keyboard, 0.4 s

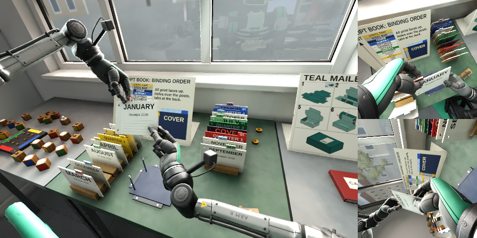R -105 289 391, -65 -50 57, 27 56 79, 0, tips 15 40 123, 24 54 125, 6 53 125, -10 40 63, -21 39 57. L -191 221 471, 29 76 -58, -30 -50 -81, 3, tips 15 -37 124, 24 -55 126, 6 -55 125, -10 -42 56, -22 -42 51. Base. Head 30 24. Camera 1256, -5 55 83, 100 9 0

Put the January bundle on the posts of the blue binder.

R> d3 f26 s25 k10 e2 j4 index 0 -1 -1 ring 0 0 -4 little 1 0 -2 L> a13 r33 w25 z13 thumb 0 7 0 index 0 -7 0 middle 0 -7 0 ring 0 2 4 little -1 0 3
